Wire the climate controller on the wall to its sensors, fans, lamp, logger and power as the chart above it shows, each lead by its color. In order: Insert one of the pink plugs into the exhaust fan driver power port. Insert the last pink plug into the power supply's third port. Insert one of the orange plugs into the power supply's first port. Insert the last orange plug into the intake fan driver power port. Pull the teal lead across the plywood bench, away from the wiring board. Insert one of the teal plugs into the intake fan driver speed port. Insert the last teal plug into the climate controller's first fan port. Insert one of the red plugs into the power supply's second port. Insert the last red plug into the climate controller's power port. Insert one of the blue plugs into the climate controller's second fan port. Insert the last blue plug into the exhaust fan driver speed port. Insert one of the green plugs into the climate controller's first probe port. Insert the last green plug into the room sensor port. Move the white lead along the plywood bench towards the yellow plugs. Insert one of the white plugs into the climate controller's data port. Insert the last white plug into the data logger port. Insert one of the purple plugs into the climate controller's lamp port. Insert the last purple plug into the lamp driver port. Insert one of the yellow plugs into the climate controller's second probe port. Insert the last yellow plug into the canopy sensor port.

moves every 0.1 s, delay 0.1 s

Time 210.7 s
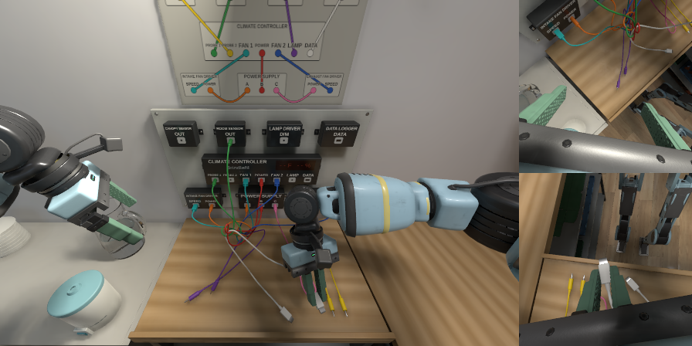C534 R531609293515584448404500473015e595546298 L433570316530593521558500419110e367563265 E500534

R498488497500531501500e528496485
R498488497500531501500e527495484
R498489498499531500500e527494483
R499489499499531500500e526495482
R499488500500531500500e526495480
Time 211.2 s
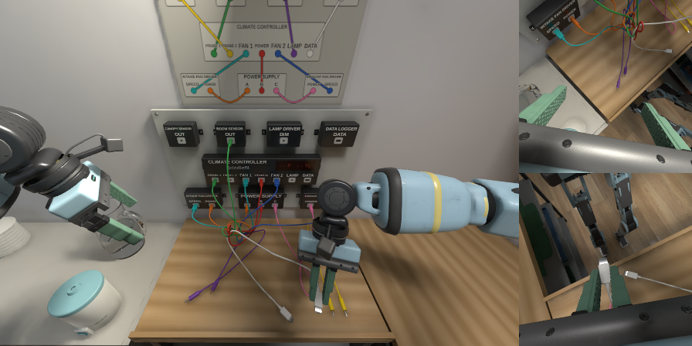C534 R530603291484585449405500530015e609543290 L433570316530593521558500419110e367563264 E500534

R499489501500531500500e525494479
R499490503500531501500e523494479
R499490504500531501500e521494479
R500490506500530500500e519494480
R500490507500530500500e516493481
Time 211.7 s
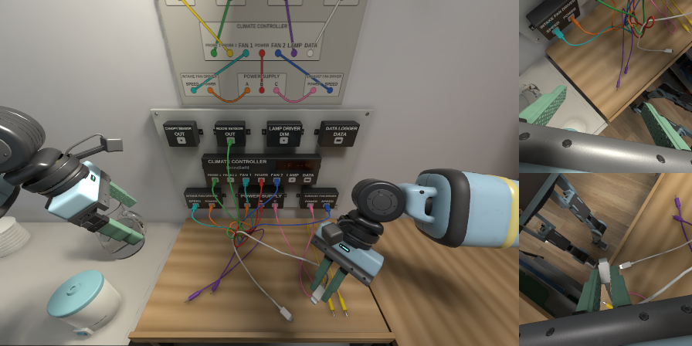C534 R529598292459585466437500578015e622540279 L433570316530593521558500419110e367563264 E500534

R501492508499531500500e516494481
R501492510500531500500e513493483
R501493512500531500500e510492486
R501492513500531501500e507491488
R502493514500531501500
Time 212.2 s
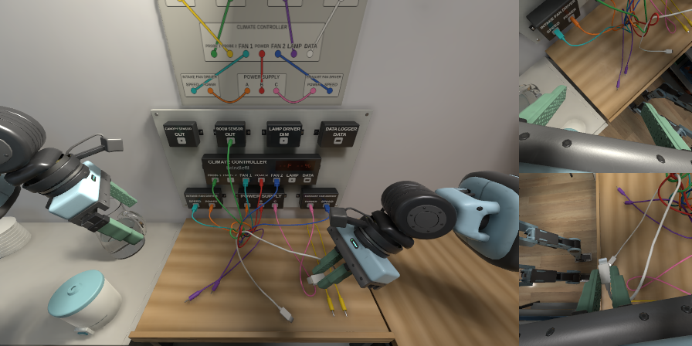C534 R529593297447585494489500599015e629536270 L433570316530593521558500419110e367563265 E500534

R503493516500531500500
R504494518500531500500
R504495520499531500500
R504496522499531500500
R504496524500532500500e489489512
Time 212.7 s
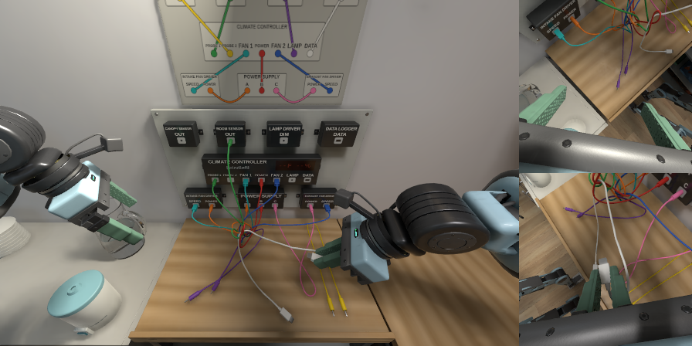C534 R531590306453585524545500589015e630532268 L433570316530593521558500419110e367563265 E500534

R505496524500532500500e487489514
R505497524500531501500e485491516
R506497524500531501500
R506497525500531500500
R506497528500531500500
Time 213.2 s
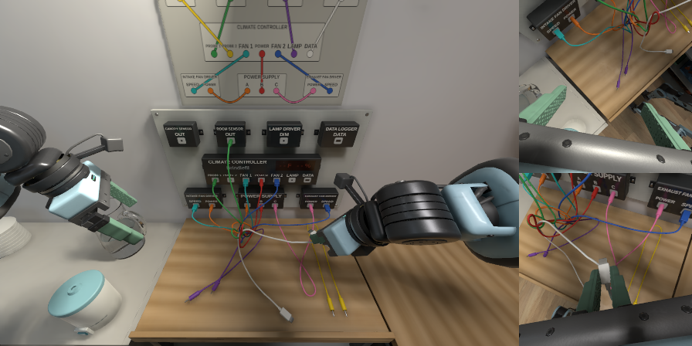C534 R533588318471585544583500555015e622528276 L433570316530593521558500419110e367563265 E500534

R506497533500530500500e475493521
R506496539500525501500e477493518
R506496543500518500500e480496515
R505496544500511500500e484499511
R503497542500505500500e487502510
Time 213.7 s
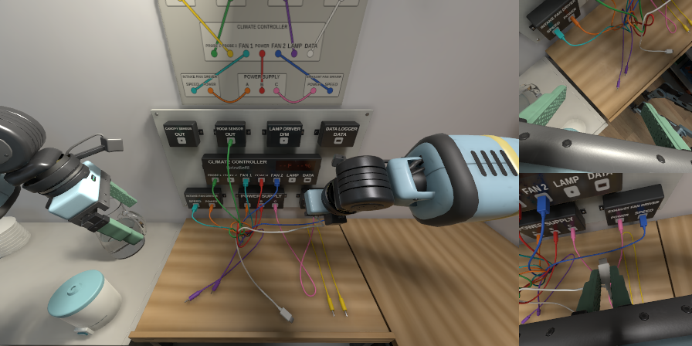C534 R537586338498585553600500504015e610525285 L433570316530593521558500419110e367563265 E500534

R502497535e491502507
R502499524
R501498513
hold
hold
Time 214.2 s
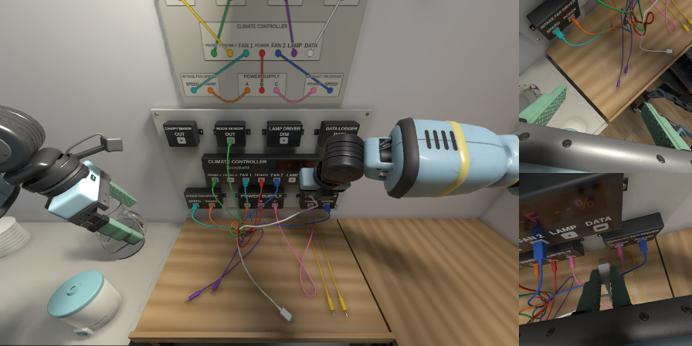C534 R538585354501585553600500500015e605526289 L433570316530593521558500419110e367563264 E500534

hold
hold
R501500502
R502501508
R503502515
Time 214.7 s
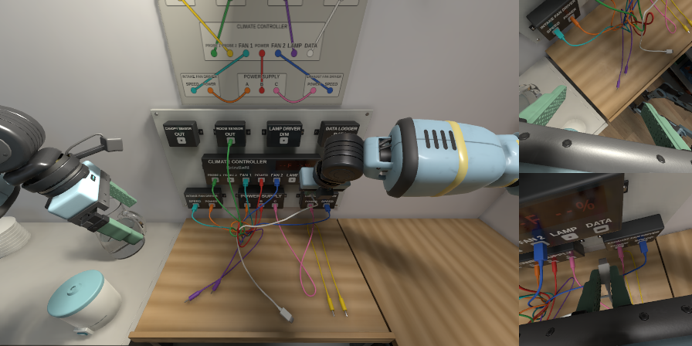C534 R538585354501585553600500500015e605526289 L433570316530593521558500419110e367563265 E500534

R503501519499500500500
R503501519
R502501515
R502500512
R501499510
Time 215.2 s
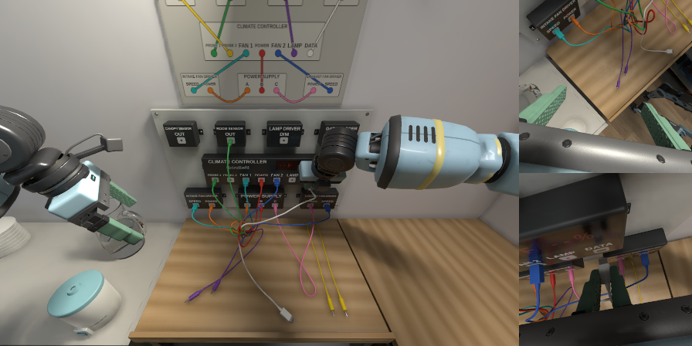C534 R540586363500585552600500500015e603528291 L433570316530593521558500419110e367563265 E500534

R500500509
R500500508e495497502
R500500507
R500501507
R500502506
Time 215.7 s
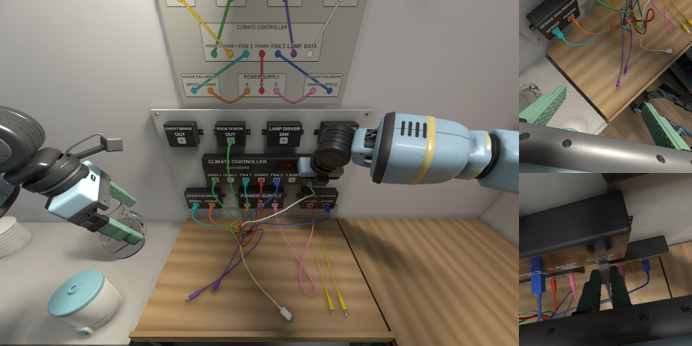C533 R540585367501586552600500500015e601527293 L433570316530593521558500419110e367563265 E500534

hold
hold
hold
R500501508
R500501512502500500500
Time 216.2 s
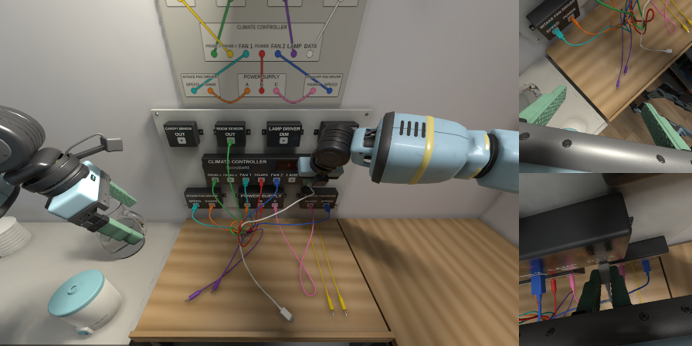C533 R540585367501586552600499499015e600527293 L433570316530593521558500419110e367563265 E500534

R501501512
hold
R501500505
R500500503501500500500
R500500500
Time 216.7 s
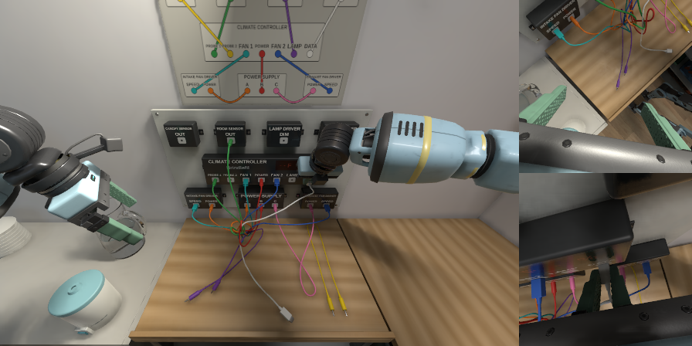C533 R540585368501585552600499500015e600528293 L433570316530593521558500419110e367563265 E500534

R500500499
R500500498
hold
hold
R500500498499500500513
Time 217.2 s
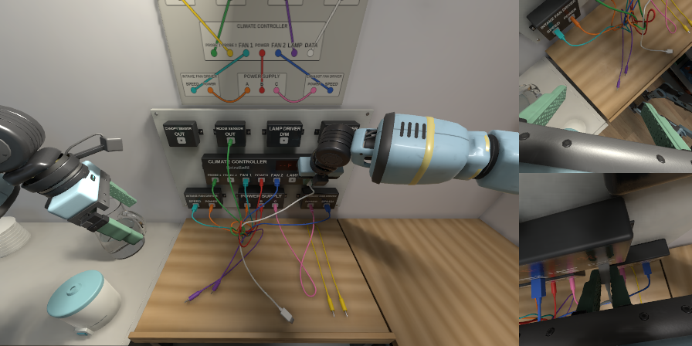C534 R540585368501585553600499500015e601528292 L433570316530593521558500419110e367563264 E500534

hold
hold
hold
R500495497
R500487492
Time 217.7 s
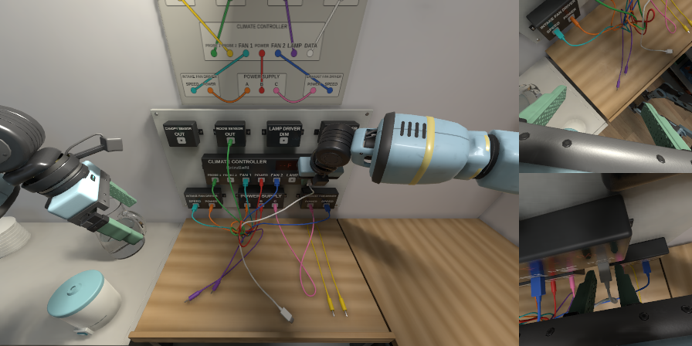C534 R540585367501585552600499500028e601528292 L433570316530593521558500419110e367563265 E500534

R500479484
R500476476
R499479465500498500504e515485485
R498488452499495500500e519486482
R496496451498488500500
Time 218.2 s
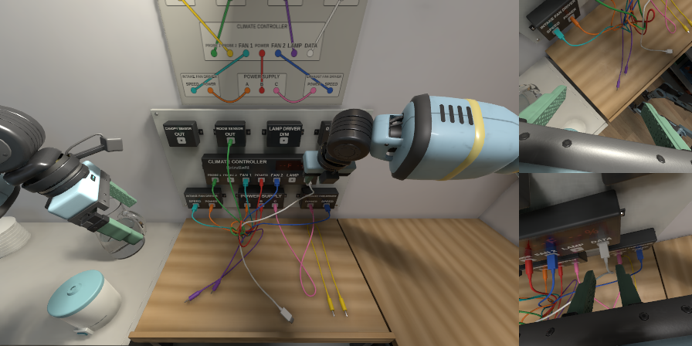C534 R540575354499585552600500502032e606522288 L433570316530593521558500419110e367563264 E500534

R493503462498478500500
R491507475497471500500
R490508483496469500500
R490508486497468500500
R491508486497468499500e509510496
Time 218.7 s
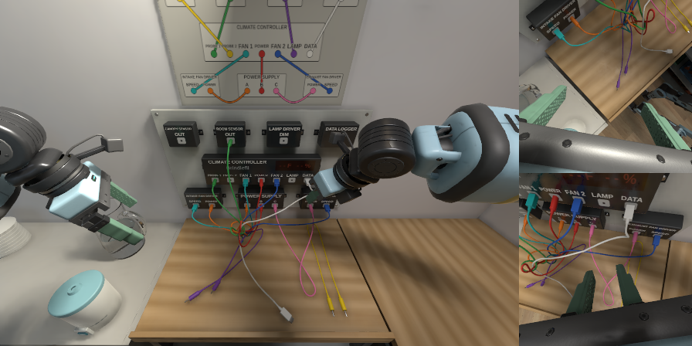C534 R535577338477588543589501545032e616524280 L433570316530593521558500419110e367563264 E500534

R492507485497469499500e506508497
R492507485497469499500e504508499
R492508485498469498500
R492509485499469497500
R493510485499469497500
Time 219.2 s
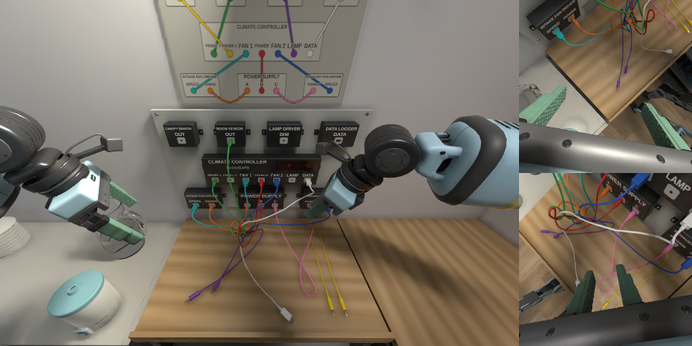C534 R531581330461590520550503587032e619529279 L433570316530593521558500419110e367563265 E500534

R494512484499469496500
R494513484500469496500
R494514484501469497500e491506509
R494514485501469497500e489504510
R495515485501469497500
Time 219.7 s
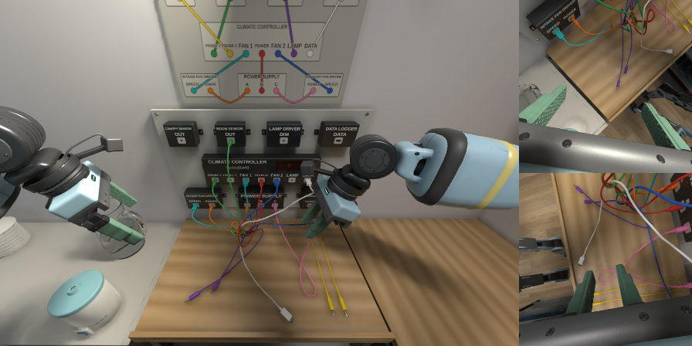C534 R528587321461592496494502600032e616535284 L433570316530593521558500419110e367563265 E500534

R495516486501469497500
R496517486502469497500
R496517487502469497500
R496517487502469497500e485505511
R497517488502470497500e483502511
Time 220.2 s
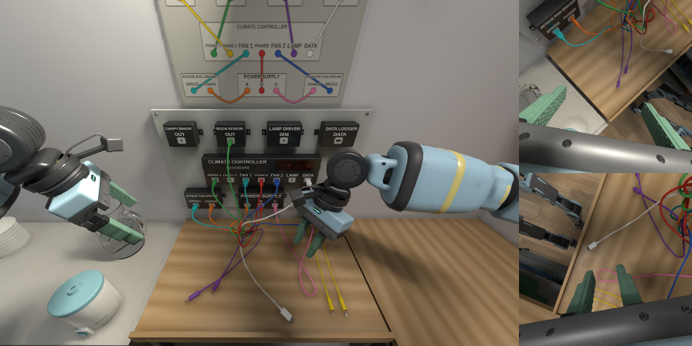C534 R525596314474594479440501580032e609539289 L433570316530593521558500419110e367563265 E500534

R497518488503470497500
R497518488503469497500
R497518489503469497500
R497518490503469497500
R497519489503469497500e482504509
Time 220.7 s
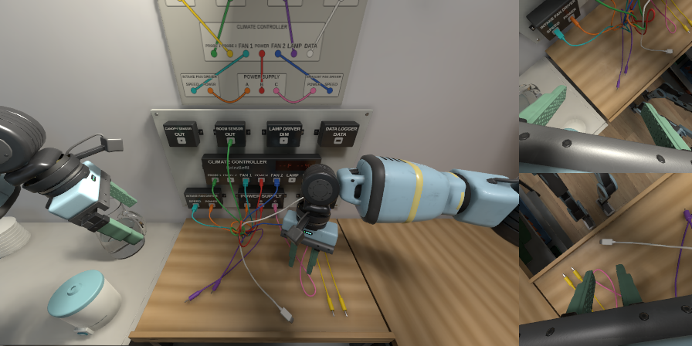C534 R524605307493596474406502535032e601543295 L433570316530593521558500419110e367563265 E500534

R497519489503469497500e483503508
R497519490503470498500e483505507
R497520490503470498500e483507507
R496521491503469498500e483507507
R496521490503469498500e483507506
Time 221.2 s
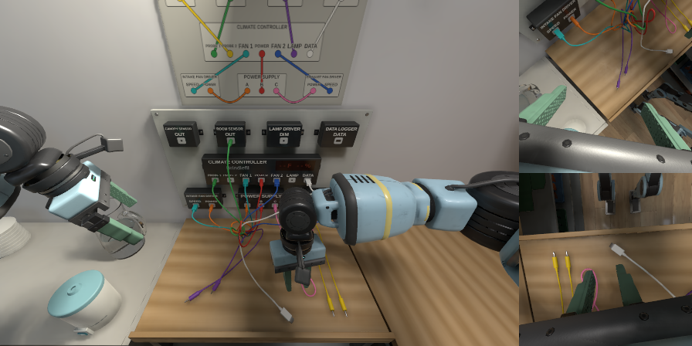C534 R522616302511597480403506478032e592545299 L433570316530593521558500419110e367563264 E500534

R495521490504470498500e483507505
R495522490504471498500e483508505
R495523490503472498500e484507505
R496519492502477499500e487507503
R497513494502483499500
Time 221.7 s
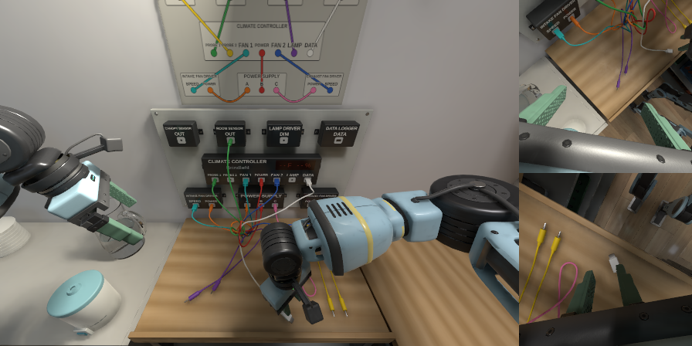C534 R520627296521598494429512431032e582549302 L433570316530593521558500419110e367563264 E500534

R498508497501490500500
hold
hold
hold
R500504500495500498496
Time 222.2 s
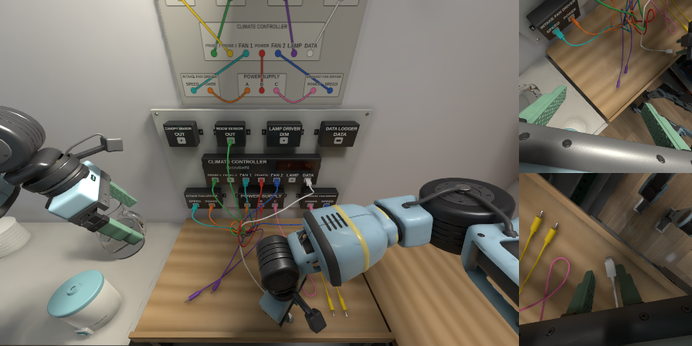C534 R519631295522598498438512423032e580551302 L433570316530593521558500419110e367563265 E500534

R499509500490500495500
R498514501486500493500
R498517501484500492500
R498517502488500494500
R498516501493500497500
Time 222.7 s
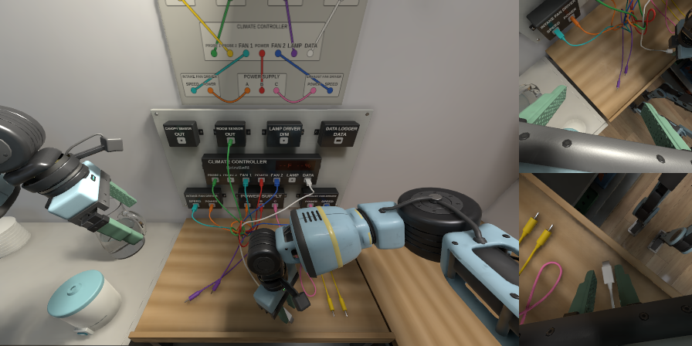C534 R518637296532592477438502421028e574557303 L433570316529593521558500419110e367563264 E500534

R499515501497500499500
R499514501
R499509501
R499503500500500500500
hold
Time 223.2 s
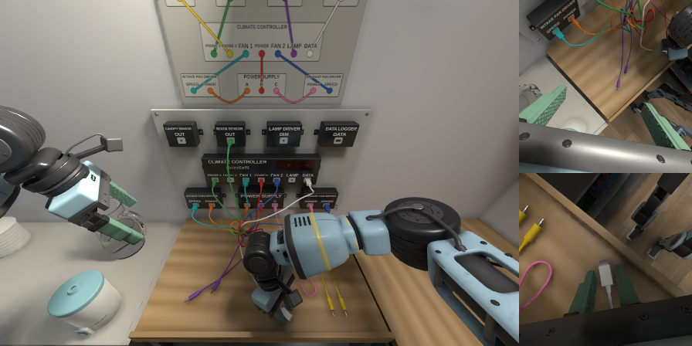C534 R518643296534590474439500421028e570562303 L433570316530593521558500419110e367563265 E500534

hold
R498501501
R497500502500500501472
hold
hold
R500500500501500500500
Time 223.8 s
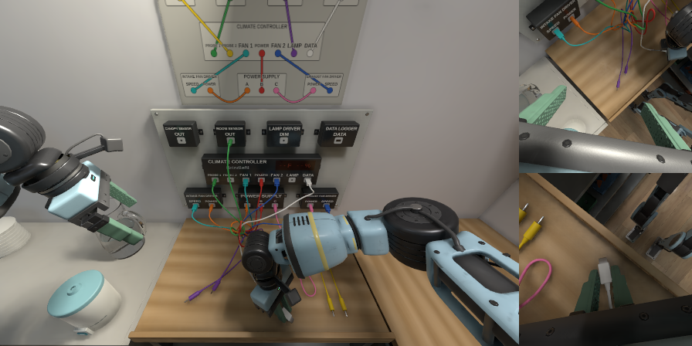C534 R517642296534590473439500421016e569562303 L433570316530593521558500419110e367563264 E500534

R500498500
R500491500
R500483501e502487502
R500480500
R500482500
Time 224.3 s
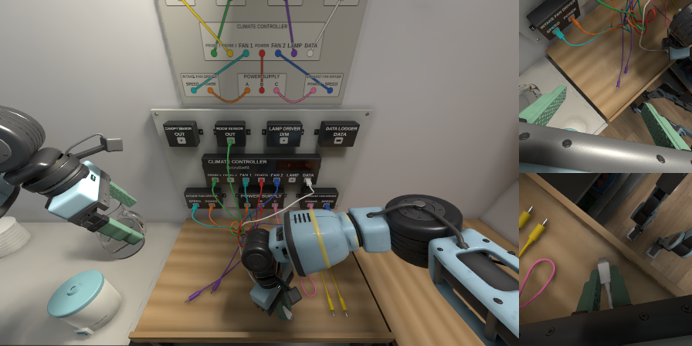C534 R517639297534590474439500421015e570560303 L433570316530593521558500419110e367563264 E500534

R500489500
R500496500
hold
hold
R505491496
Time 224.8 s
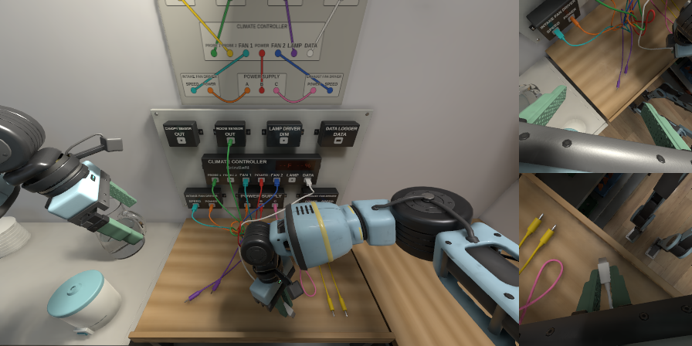C534 R517634297534590474439500421015e571557303 L433570316530593521558500419110e367563265 E500534

R510481492
R517468487500502500500
R522460485499505500500e529475496
R522460491499515500500e532475493
R518467498498525499500e532482491
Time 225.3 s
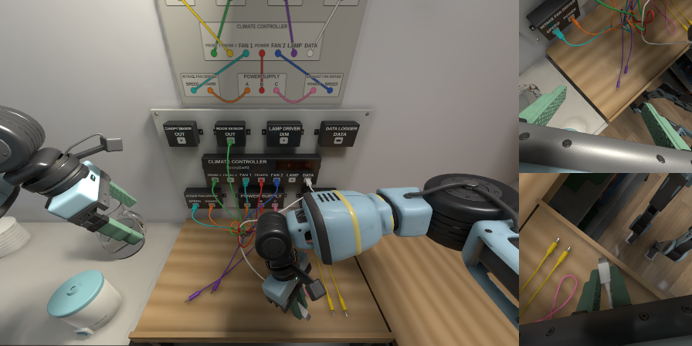C534 R525619291532591472434500425015e580549303 L433570316530593521558500419110e367563265 E500534

R513475504498530499500e528489491
R509481508498531499500e525493491
R506483510498531499500e523494491
R506484511498531499500e523494490
R506484511499531500500e524494488
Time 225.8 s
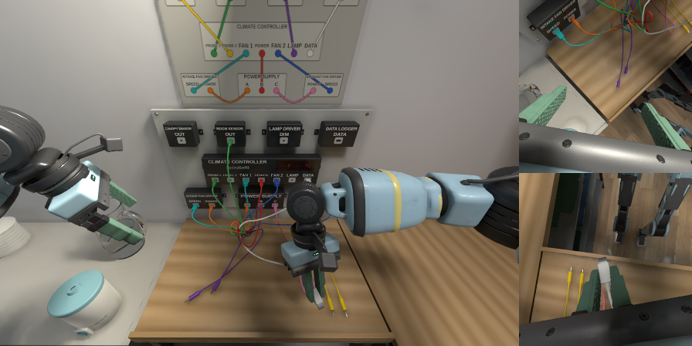C534 R530607295513589457404500471015e595543298 L433570316530593521558500419110e367563264 E500534

R506483511499531500500e524494487
R506484511499530500500e524494486
R506485512498530501500e523495486
R506484513498531501500e522494485
R506484513498531501500e523495483
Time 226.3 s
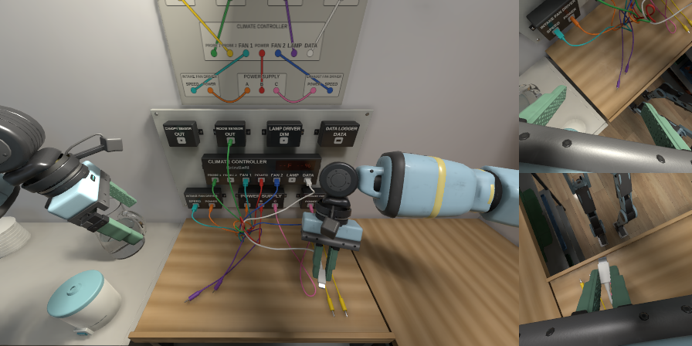C534 R533598301487588454404500528015e607539291 L433570316530593521558500419110e367563264 E500534

R506483513499531501500e522494482
R506484513499531501500e522494481
R506484513499531501500e519493482
R506484514499530501500
R507484515499531502500
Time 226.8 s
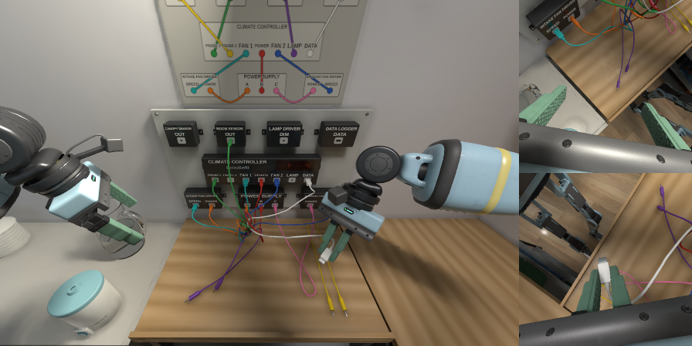C534 R537590308462587468436500576015e619536281 L433570316530593521558500419110e367563264 E500534

R508484515499531502500
R508484515500531501500
R508484516500531501500e514492481
R508484515500531502500e511489482
R509483515500531502500
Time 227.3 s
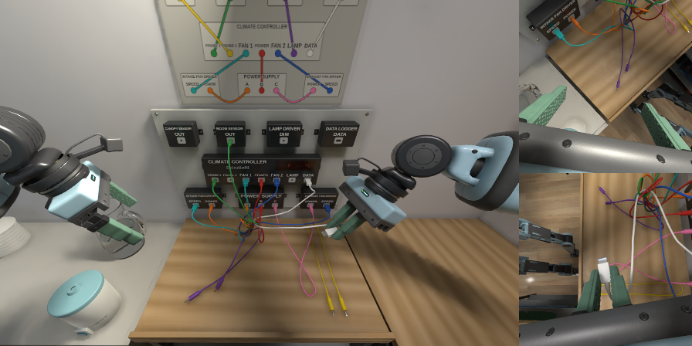C534 R541581316449586494488500599015e628534271 L433570316530593521558500419110e367563264 E500534

R510483516500530502500
R510485516500531502500
R510484516500531502500
R511484515500531501500e503488490
R512484515500531501500
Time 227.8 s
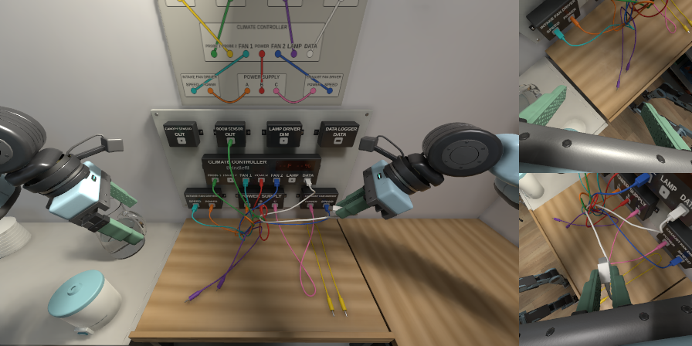C534 R546573325451584524544500590015e632530263 L433570316530593521558500419110e367563265 E500534

R512483515501531501500
R512484515501531501500
R512484515501531501500
R513484514501532501500e492483503
R514484514501532501500e490480504
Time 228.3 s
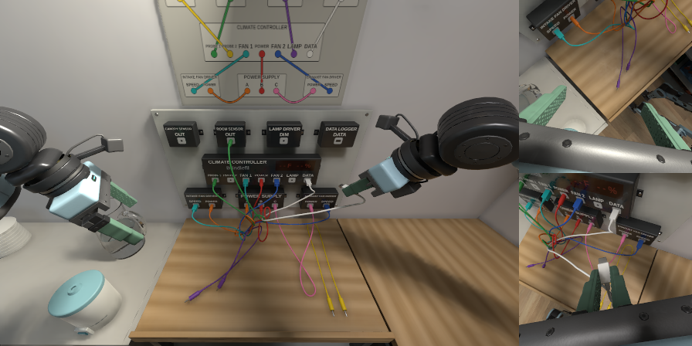C534 R553564333472583548586500551015e631524261 L433571316530593521558500419110e367563265 E500534

R516481519501531501500e487481508
R518479525501529501500e485481510
R519479530501522500500
R519480533501514500500
R515484528501508500500
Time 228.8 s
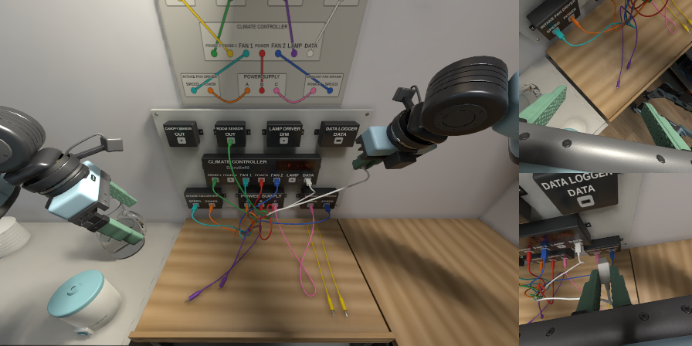C534 R562553346498582558600500504015e624514266 L433570316530593521558500419110e367563265 E500534

R510490520
R505495511
R502498504500500500500
R500499500
hold
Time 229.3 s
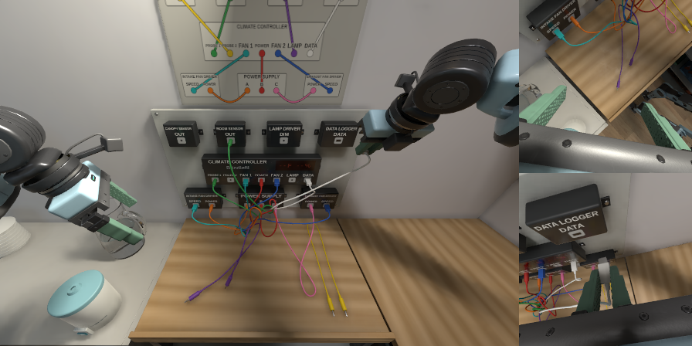C534 R566550354501581558600500499015e621513269 L433570316530593521558500419110e367563265 E500534

hold
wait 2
R493501506
R485502513
R481503517499499500500
R482503517
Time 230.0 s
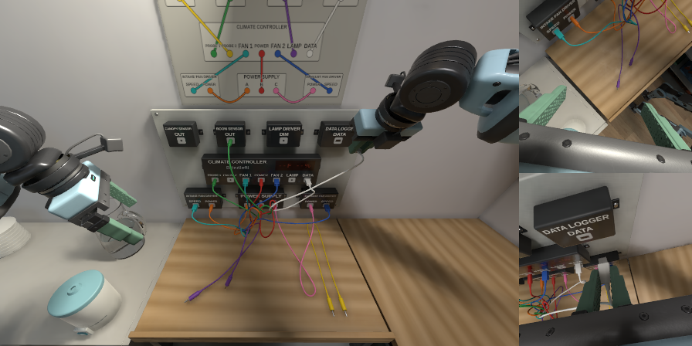C534 R561550357501582558600500500015e619512272 L433570316530593521558500419110e367563265 E500534

R488502515e486496511
R495501513
R499499508
R500500502
hold
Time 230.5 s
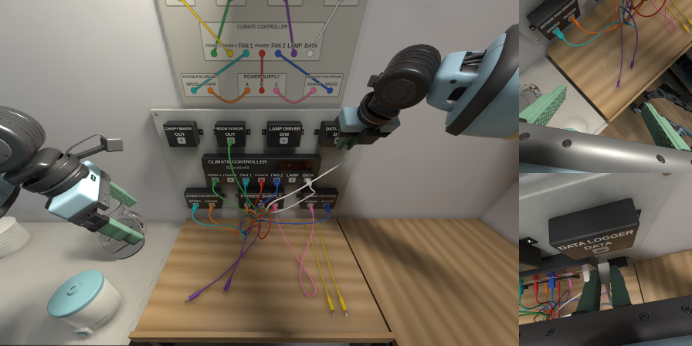C534 R557551363500582557600500500015e612511277 L433570316530593521558500419110e367563265 E500534

hold
R500499503
R499499507501501500500
R499499508
R500500507
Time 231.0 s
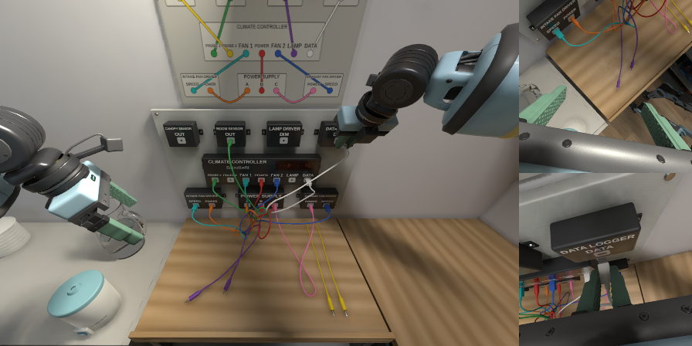C534 R557551365500581558600500500015e611511278 L433570316530593521558500419110e367563265 E500534

R500500507
R500500506
R500500506
hold
hold
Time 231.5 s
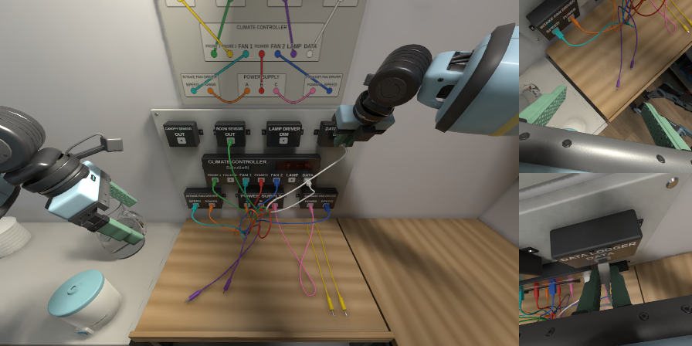C533 R557551367501582558600500499015e610511280 L433570316530593521558500419110e367563265 E500534

R500500508502500500500
R500500512
R500500511502500500500
hold
R500499504
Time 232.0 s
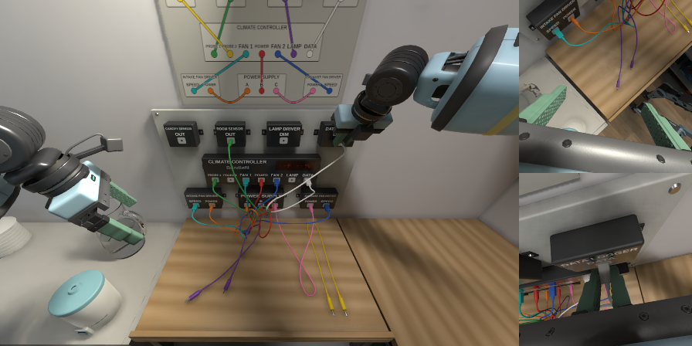C533 R557551369501582558600499499015e609512281 L433570316530593521558500419110e367563265 E500534

R500499502501500500500
R500499499
R500499498
R499499497
hold
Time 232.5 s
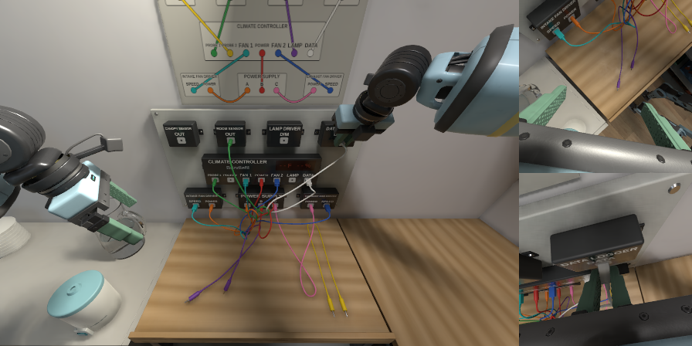C534 R557551368501581559600500499015e610512279 L433570316530593521558500419110e367563264 E500534

hold
R500499502
R500499505
R500499506
hold
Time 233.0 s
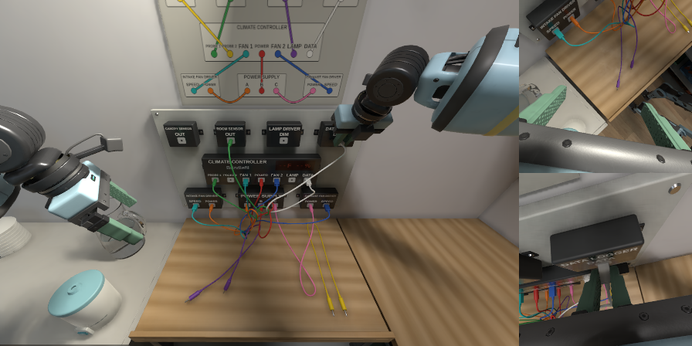C533 R557551369501582558600500499015e609512281 L433570316530593521558500419110e367563265 E500534

R500499503
R500500500501500500513
hold
hold
hold
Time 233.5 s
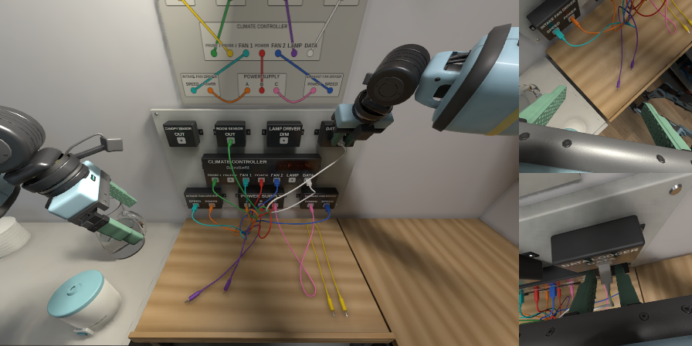C534 R557551368501581558600500499028e609512280 L433570316530593521558500419110e367563264 E500534

R500498498
R500491492e502493494
R500483485e505490489
R500478477e508489486
R499478470500499500507e511490483
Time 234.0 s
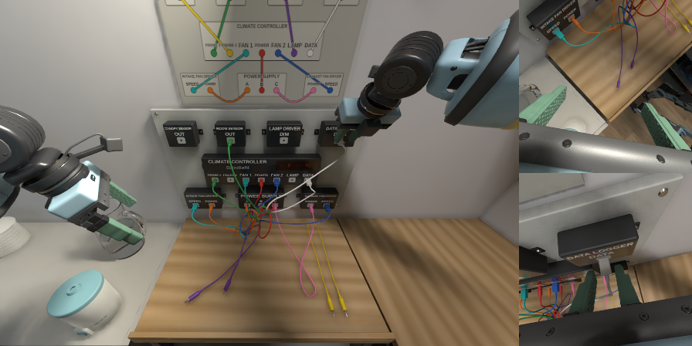C534 R557546364501581558600500499028e610509278 L433570316530593521558500419110e367563264 E500534

R497484458499497500500
R493497449497493500500e521507483
R484508450495484499500
R476520456491476498500
R472525464490471497500
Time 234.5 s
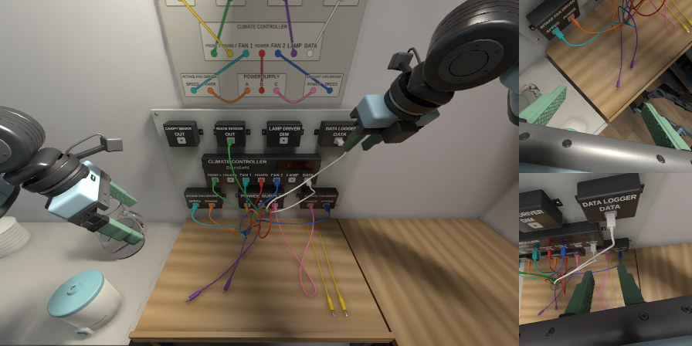C534 R552543341492584554599499516035e619509269 L433570316530593521558500419110e367563265 E500534

R471527469490470496500
R472527471491470495500
R472527473492471493500e491504513
R473527476494471492500e487500514
R473527479495471491500e482502519
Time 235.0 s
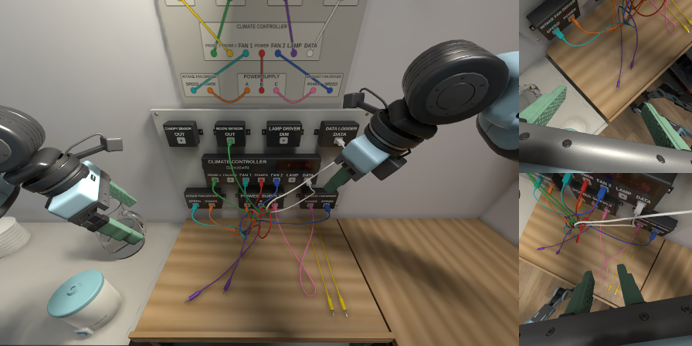C534 R537557324478593530576497565035e619514273 L433570316530593521558500419110e367563265 E500534

R475526481495471490500e480504521
R475526483496471490500
R476526485497472490500
R476524486498472490500
R477525487498471490500
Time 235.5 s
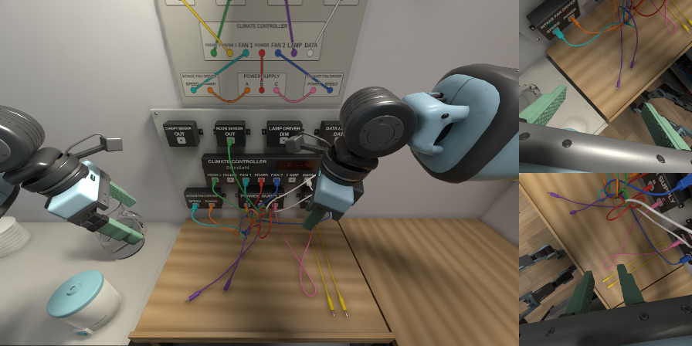C534 R524571315484598512531493595035e608516283 L433570316530593521558500419110e367563265 E500534

R477525488498471490500e467503520
R478525489498472489500
R478524490499472489500
R477525491499471489500
R476525491499471490500
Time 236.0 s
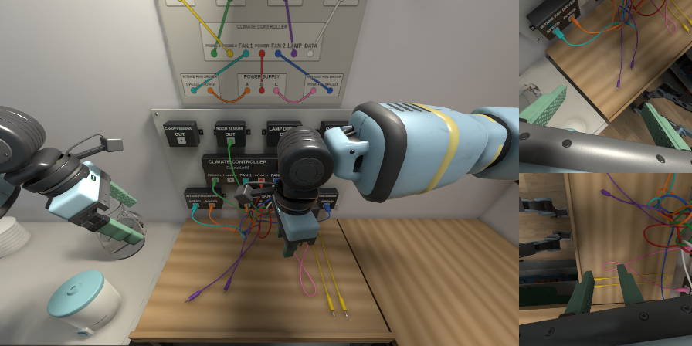C534 R512584309500600504476496597035e590519294 L433570316529593521558500419110e367563265 E500534

R476525492501472490500e458506512
R477525494504472491500e460503508
R476524494506471492500
R475524494507471493500
R475524495508472494500
